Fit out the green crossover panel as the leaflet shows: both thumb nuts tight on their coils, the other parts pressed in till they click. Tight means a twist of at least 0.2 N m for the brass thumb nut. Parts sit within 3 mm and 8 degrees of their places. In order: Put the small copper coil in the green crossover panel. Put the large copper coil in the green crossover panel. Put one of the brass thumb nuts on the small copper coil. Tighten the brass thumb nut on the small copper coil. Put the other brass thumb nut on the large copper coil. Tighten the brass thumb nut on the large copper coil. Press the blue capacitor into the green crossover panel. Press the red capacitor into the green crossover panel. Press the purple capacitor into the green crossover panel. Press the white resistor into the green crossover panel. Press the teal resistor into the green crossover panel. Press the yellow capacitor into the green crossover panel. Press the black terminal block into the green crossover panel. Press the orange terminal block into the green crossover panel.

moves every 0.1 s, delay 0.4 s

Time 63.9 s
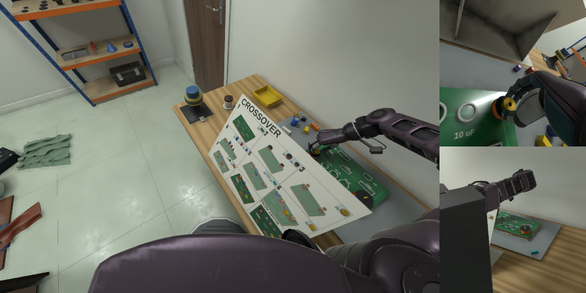C558 R600631324500600500405500531017t512524604i521554605m504554604r492534553l483533547e614558261

R499500499501538500500t502514496i499493498m500492497r500500498l500501498
R499500499501536500500t502512497i499494498m501493497r500501498
R499500500500535500500t502510497
R499500500500535500500t502511497m500492497l500501499
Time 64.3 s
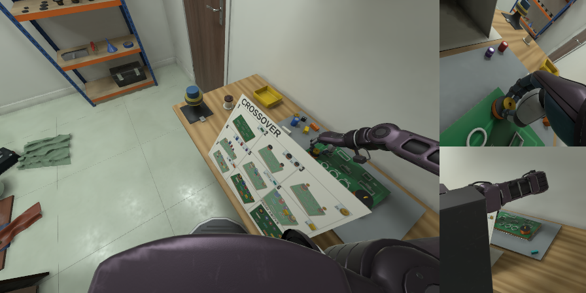C558 R600631324501600499444501583018t512524604i520555605m505555605r492533550l482533545e618557248

R499500500500537500500t502514496i498492498m500491497r500501499
R499500499500541500500t502518494i498491498m499489496
R499499500501545500500t502519493i498490497l500501500
R499499500501550499500t502519494r499501499
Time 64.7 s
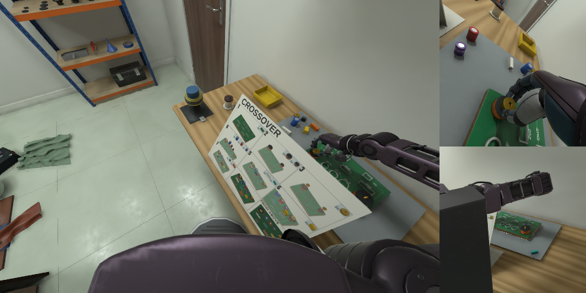C558 R600631324500600499487501599019t512524604i520555605m506555605r492534548l482534543e618556244

R499499500500554499500t502518494e494502535
R499500501500555499500
R500499500500553500500e488499543
R499500500500544500500e486490543
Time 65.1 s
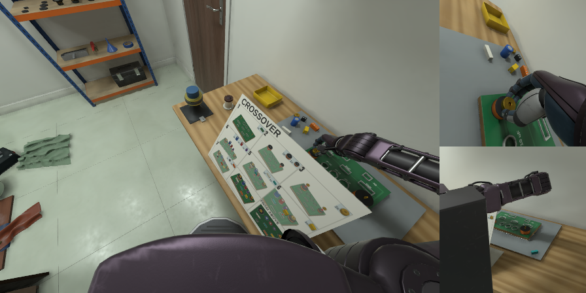C558 R599631324499600500544500590018t513524604i520555605m505555605r492535548l482535543e618557248

R499500500499535500500t501517494i499491497m500491496
R499499500499531499500
R500499500499526499500e483475532
R500498500500515499500
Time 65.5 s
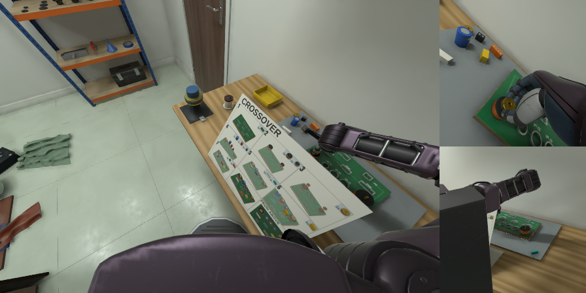C558 R599630324499600501590501543018t513524604i520555605m504554605r491536547l482535543e614556264

Rt503519494
R500499499
hold
Rt503517495i498493498m500492497
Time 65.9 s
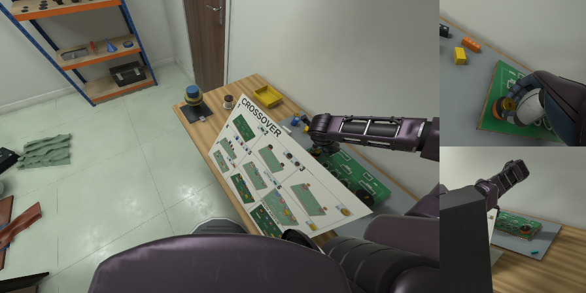C558 R600630324500600500599500511018t511523604i521554604m504554605r491536547l482535543e608548275

R499499500500497500500t501507498i499497499m500497499
R499499499500492500500t500499500i500501500m500501500
R499499499500475500500t500497500i501503500m500503500
R499500499500455500500t499496500i500504500m500504500e521511459
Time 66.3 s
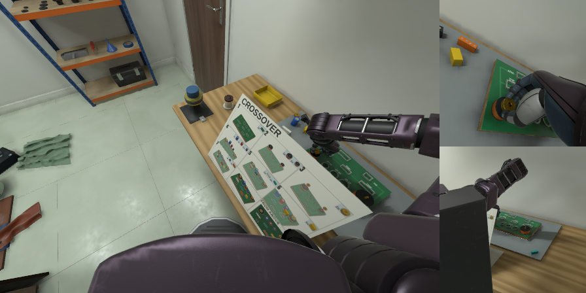C558 R600630324500600500599500510019t512523604i521554604m504554605r491536547l482535543e608548276

R498500499500442501500t499497500i500503500
R499500499500438500500i500501500
R499499499501437500500t500499500i500501500m500502500r500500503l500498502
R499499499501439500500t501499500i500501500m501502500r500499503l501498503e509515450
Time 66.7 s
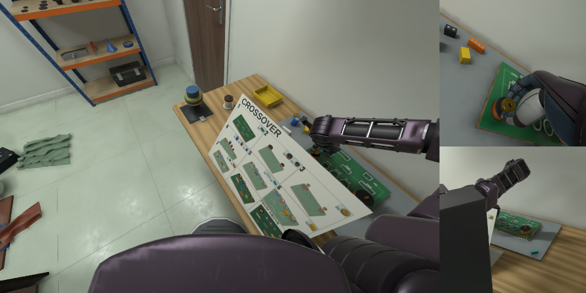C558 R600630324500600500592500539024t512520604i521557605m504557605r491536547l482535543e611549269

R500499499501446500500i499502500r500498506l500498505
R500499500501456500500r500500503l500500503
R500498501501462500500r500500503l500500502
R500499501501465501500r500500502l501500501
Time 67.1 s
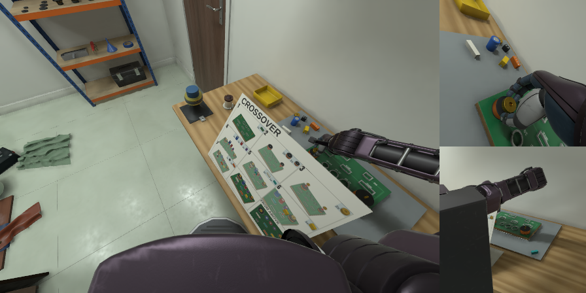C558 R599630324500600498535502594029t512518604i521559605m504560605r491535549l482534545e618554249

R500499501501466500500i500500501r500500502l501500501
R500499501501465500500l500500501
R499499500500466500500r500500501l500500502
R498499500500462500500
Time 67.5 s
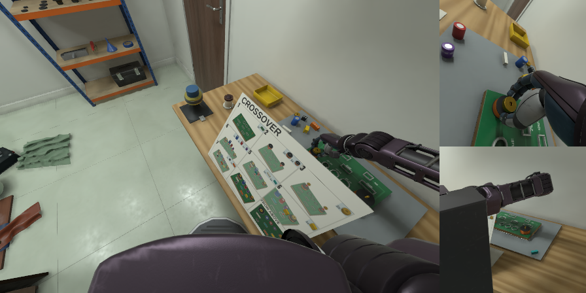C558 R599630324500600499482501598030t512518604i520560605m505561605r491535553l482533548e618556244

R498499500500454500500
R498499501501446501500r500499501
R497499501501441501500
R497499501500445501500
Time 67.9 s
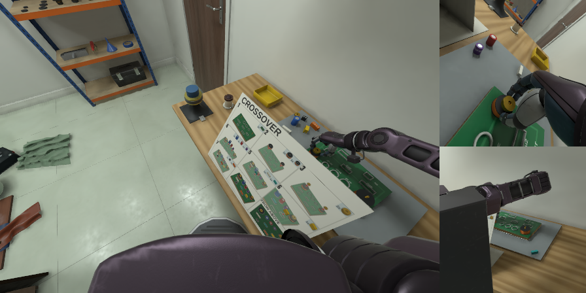C558 R600630324501600499440501580030t512518604i520560606m505561605r491534555l482533550e618555249

R498499500500465500500e489513527
R498499499500485500500
hold
hold
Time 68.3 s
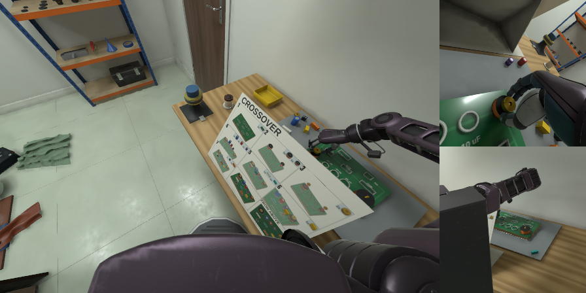C558 R600630324500600500402500520030t512518604i520560606m505561605r491534556l482533550e613556265

Rt500502500i500497500m500498500
R499500500t500504500i500494500m500495500
hold
Rt500504500m500495500
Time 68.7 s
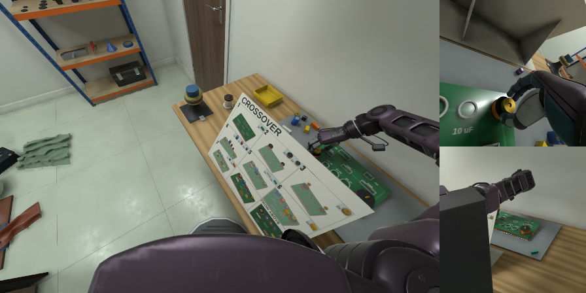C558 R599629324499600500400499507030t512518604i520560606m505561605r491534556l482533550e612558267

Rt500503500
Rt500501500i500497499m500499500
Rt501516496i499490497m500493497r500500498l500500499
Rt503528489i498484494m499487494l501500498
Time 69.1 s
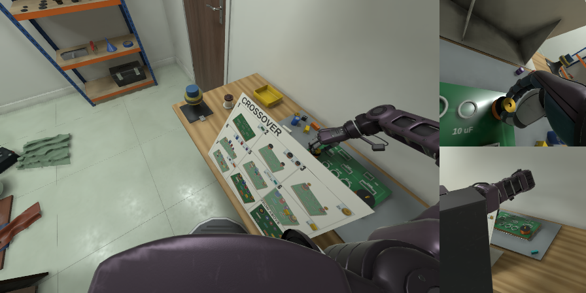C558 R599629324499600500400499507021t513522604i520555605m505555605r491534555l482533550e612558267

R500499500500501500500t503529488i497484494m499486493r500500497
R500499500500515499500t503527489m499486494l501500498
R499499500500535499500t502523491i497485495m500487495r500500498l501500498
R499499500500550499500t502520493i498487496m500489496r500500498
R500499500500555500500t502519494m500490497r500500498l500500498
R500500500501551500500t502516495i499489497m500491497r500500498l500500498
R500500499501545500500t501513496i499490497m500493497r500500498
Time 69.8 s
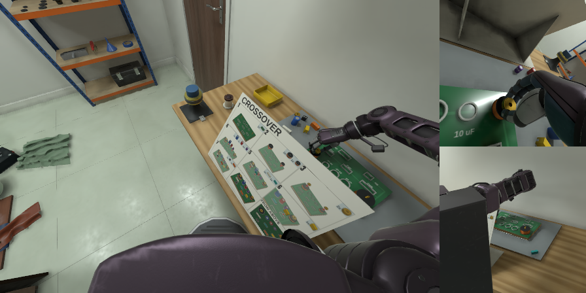C558 R600629324501600500403501526018t513524604i519554605m504554605r491533553l483533547e614557262

R500500499501539500500t501511497i499491498m501494498r500500498l500500498
R500500499500537501500t500509498i498493498m500495498r500501498l500501498
R500500499500536501500i498492498m500494498
R499500499500535500500
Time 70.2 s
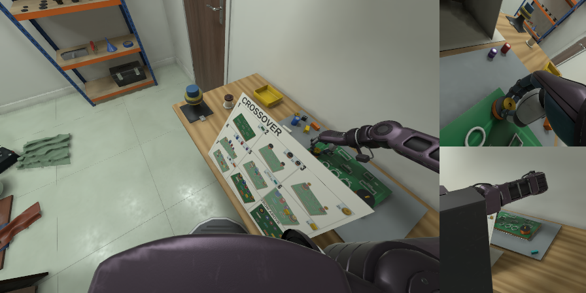C558 R600629324501600499440501580019t513523604i521554606m505555605r492533550l482533545e618556248

R499500499500536500500r500501499l500501499
R500500499500540500500
R500500499501544499500e499498511
R500500499501548499500
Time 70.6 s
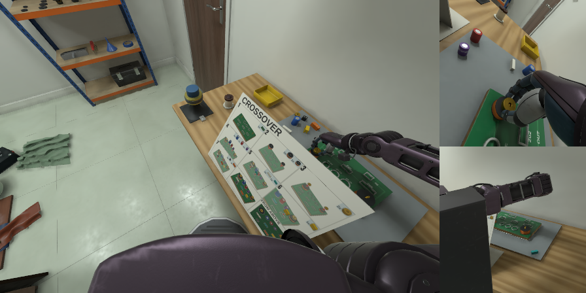C558 R599629324500600499482501598020t512523604i520555606m505555605r492534548l482534543e619556244

R500500499501553499500
R500500499500556500500t502510498r500501499e491501541
R500499499500556499500
R499500499499547499500e487495542
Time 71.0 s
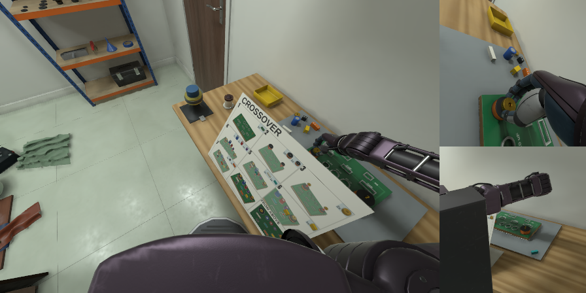C558 R599630324500600500537501593020t512523604i520554606m505555605r492535548l482535543e618557247

R498500499499538500500t501510497i499493498m500495498
R499500499499530500500t501509497m500496498
R499499499500528500500m500496499
R499499499500519499500t501510498e484476528
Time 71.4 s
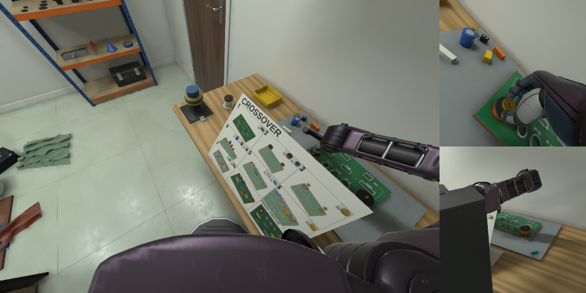C558 R600630324500600500588500547019t513522605i520554606m505554605r492536547l482535543e614557262

R499499499t502514496i498492497m500494498
Rt502515496i498491497m500493497
R499499499500500500500
hold
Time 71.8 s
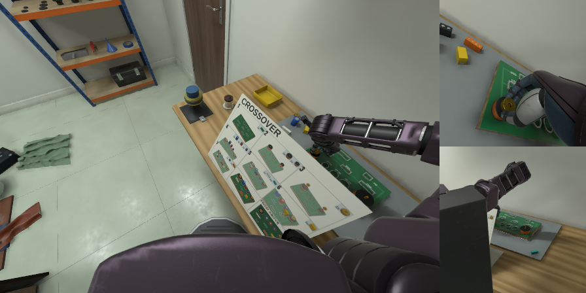C558 R600631324500600500599500512020t512522604i521554606m505555605r492536547l482535543e608549275

R499499499500499500500t501509498i499495499m500496499
R499499499500495500500t500502500i500499500m500499500
R499499499500485500500t500498500i500502500m500502500
R499500499500465500500t500496500i500504500m500504500e516509470
R498500499500448500500t500496500i500504500m500505500e525519449
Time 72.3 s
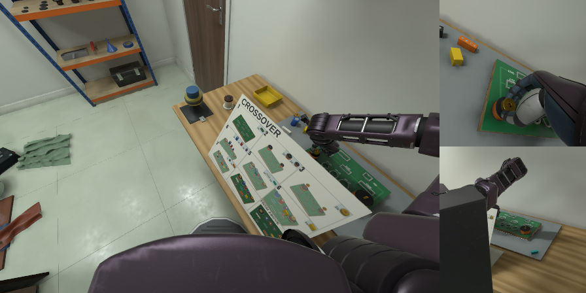C558 R600631324500600500599500510019t512522604i520554605m505554605r492536547l482535543e607548276

R498500499500439500500i500503500
R500498499501438500500t500499500i500503500r500500502l500500502
R500498500501438500500m500501500r500499503l500499502
R500498500501442500500m500501500r500498506l501498505
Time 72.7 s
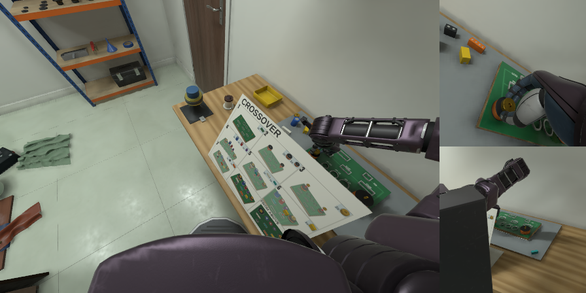C558 R600630324500600499592501539025t513519604i520557606m505557605r492536547l482535543e613550266

R500499500501450501500r500500504l500499503
R500499501501459501500r500499503
R500499501501465501500r500500502l500500501
R499499501501466500500l500500501
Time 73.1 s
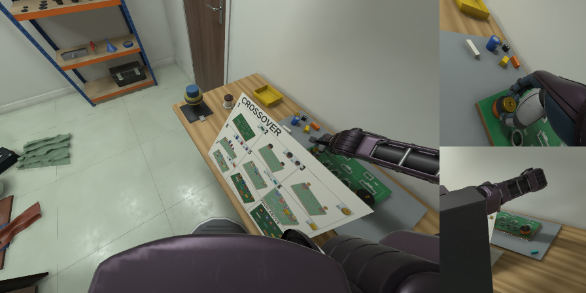C558 R599630324500600498535501594030t513518604i520560606m505560605r492535549l482534544e618555247

R500499500501466500500r500500502
R499499500501466500500l500500501
R499499500501465500500r500500502l501500502
R498500500500458500500
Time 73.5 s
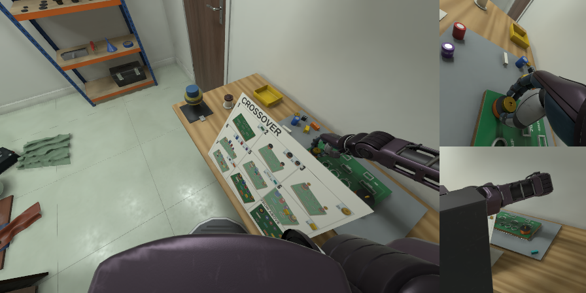C558 R599630324500600499482501598030t512518604i520560606m505561605r492534553l482533547e618555244

R498499501500450500500
R497498501500443501500
R497498501501441501500e484514545
R498499500500454501500
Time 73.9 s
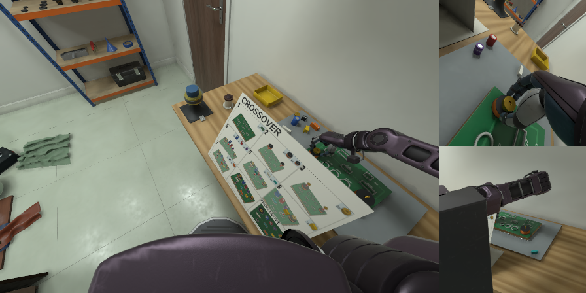C558 R600630324500600500440501580030t512518604i520560606m505561605r492534555l482533549e617554250

R498501499500476500500
R499499499
hold
hold
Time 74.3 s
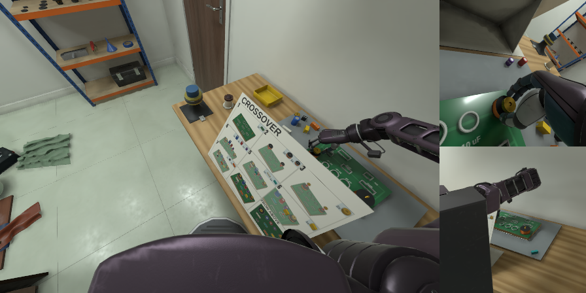C558 R599629324500600500402499519030t512518604i520560606m505561605r492534556l482533550e613558265

Rt500505500i499494500m500495500
hold
Ri500494500m500495500
Rt500504500m500496500
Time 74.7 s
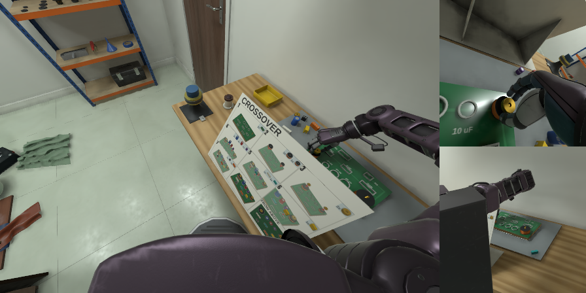C558 R599630324500600500400500507030t512518604i520560606m505561605r492534556l482533550e612558267

Rt501509498i499494498m500496498r500500499
Rt502522493i498488496m499490496r500500497l500500498
R500500499500506500500t503527489i498485495m499487494
R499500499500524500500t503523491i498488495m500489495
R499500499500543500500t503522492i498487496m500489496r500500498l500500498
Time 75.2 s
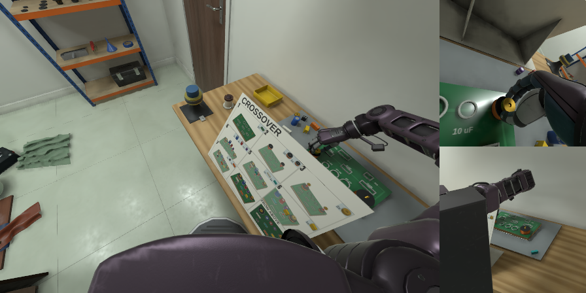C558 R599630324500600500400500507021t513522605i520555606m505556605r492534555l482533550e612558267

R499499499500554500500t503519493i498488496m500490496r500500498
R500499499500554500500t503519494i498489497m500491497r500500498l501500498
R500499499500548500500t503517495m500491497r500500498l500501498
R500500500500541500500t502515496i498490497m500492497r500500498
R500500500500537500500t502513496i498491497r500500498l500500498
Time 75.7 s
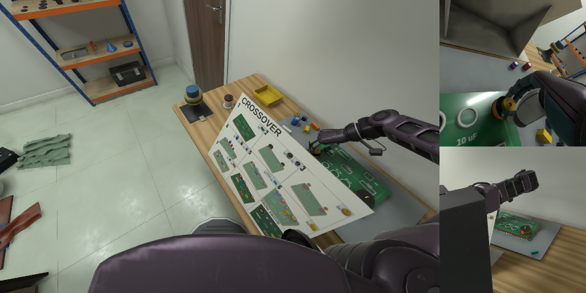C558 R599630324500600500409500542019t512524604i520554605m505555605r492534552l482533547e616557256

R499500499501535500500t502512497m500493498r500500498l500500498
R499500499501534500500t502512497i498492498
R499500499500535500500t502513497i498491498r499501498l500501499
R499500499499537500500m499492497
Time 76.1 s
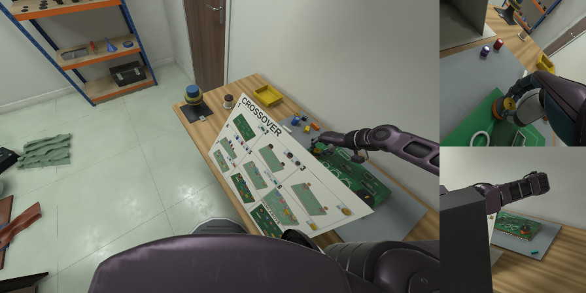C558 R600630324500600499451501587019t512523604i521554605m505555605r492534550l482534545e618556246

R499500499500542499500
R500500500500546499500t502510497i498492497m499494497r500501499e499499517
R500500500500551499500t502509498i498493498m500494498
R500500500500554499500t502508498m500495498r500501499
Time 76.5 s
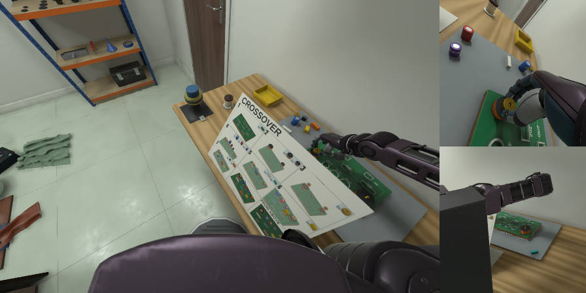C558 R599630324499600499494500600019t512523604i521555606m506556606r492534548l482534543e618556244

R500500499500556499500t501511497r500501500e490501542
R499499499500552499500t501512497i499492498m500495498
R498500499500542500500t501513496m500494498
R498500499499534500500
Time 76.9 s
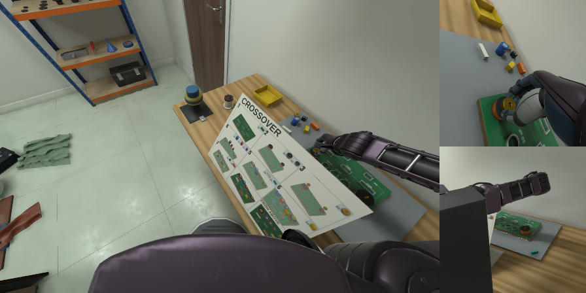C558 R599630324499600500553501585020t513523605i520555606m505555605r492535547l482535543e617557253

R499500499499529500500
R500498499499525499500i498490497m500493498e483471532
R500499499500515499500t501513496
hold
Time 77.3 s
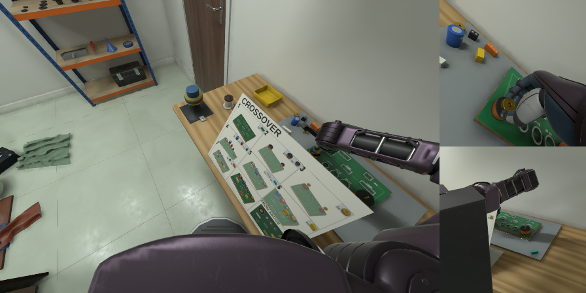C558 R599630324499600500593500537019t513523604i520555606m505555605r492536547l482535543e612555267

Rt501514496
hold
Rt501513497i499493498m500495498
R499499499500496500500t501505499i499497499m500498499
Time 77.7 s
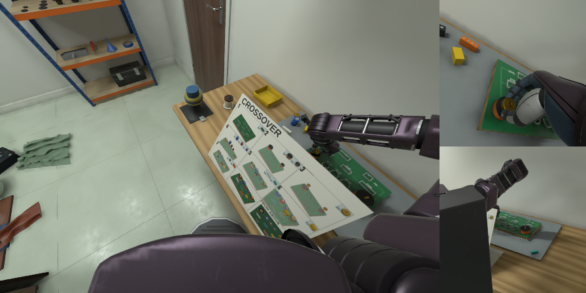C558 R600631324500600500600500510019t513523604i520554606m505555605r492536547l482535543e608548275

R499499499500491500500t500499500i500501500m500501500
R499499499500475501500t500497500i500503500m500503500
R499500499500456501500t500495500i500505500m500505500e521511459
R498500499500442501500
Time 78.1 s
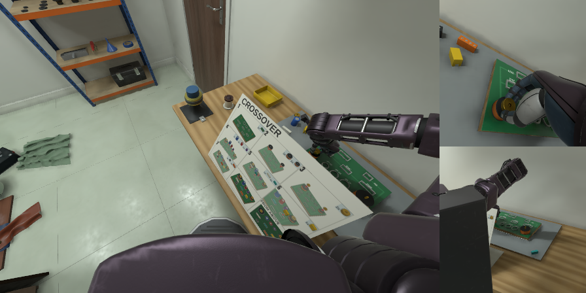C558 R600631324500600500599500511020t513522604i520554606m505555605r492536547l482535543e608548275

R499500499501437500500t500498500i500505500m500503500r500500501l500500501
R499498499501437500500i500502500l500499503
R499499499501439500500m500501500r500498505e510514451
R500499500501446500500r500499503l500499504
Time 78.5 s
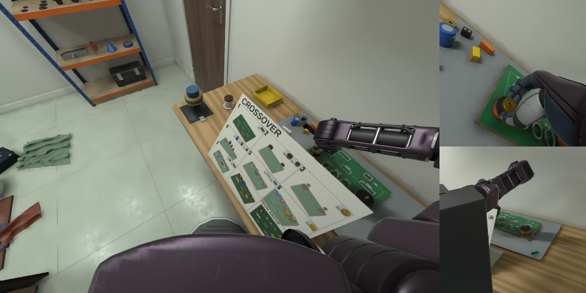C558 R599631324499600499583501556029t513518604i520559606m505559605r492536547l482535543e614551263

R500499501502455500500r500497504
R500498501502462500500r500498503l500500502
R500498501501465500500r500499503
R500499500500466500500l500500501
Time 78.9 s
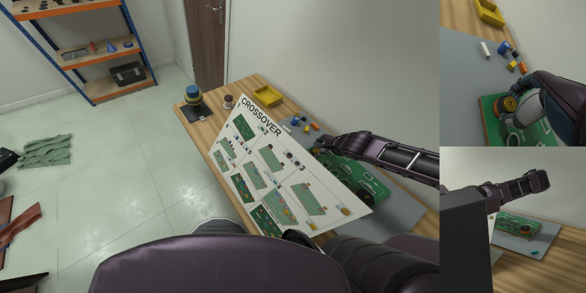C558 R599630324500600498518502598031t513517604i520561606m505561605r492534551l482534546e618555246

R499499501500466500500r500501502l501499502
R499499501501466500500l500500501
R499499501501462500500
R498500500500454500500l500500501
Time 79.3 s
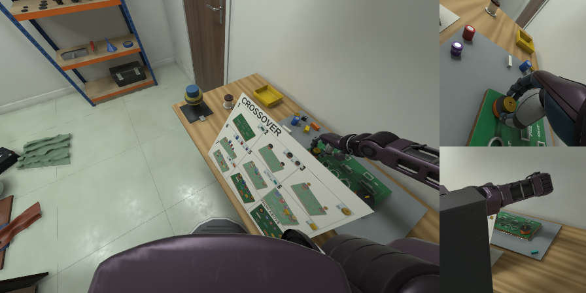C558 R600630324500600499470501596031t513517604i520561606m505561605r492533554l482534548e618555244

R497499500500447501500
R497499501500441501500
R498499500500446501500e484515541
R498499500500465500500
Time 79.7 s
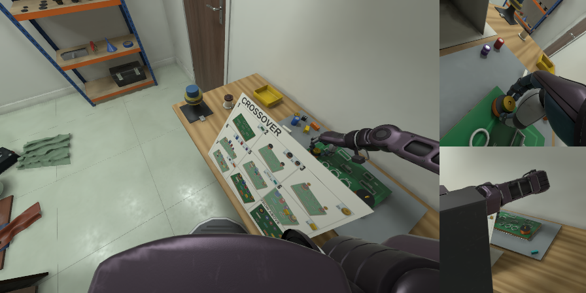C558 R600630324501600499428501569031t513517604i520561606m505561605r492534555l482533549e617554252

R499500498500485500500
hold
hold
Rt500502500i500496500m500498500
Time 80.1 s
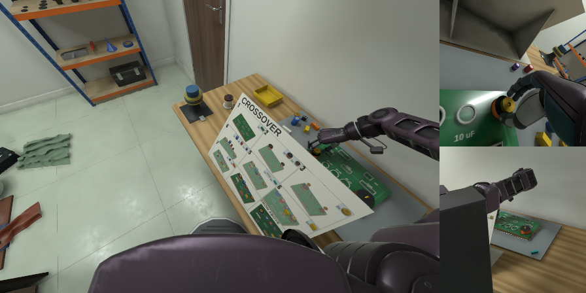C558 R599630324499600500400499510031t513517604i520561606m505561605r492534555l482533550e612558266

Rt500505500i500494500m500495500
Ri500494500
Rt500504500m500495500
Rt500504500
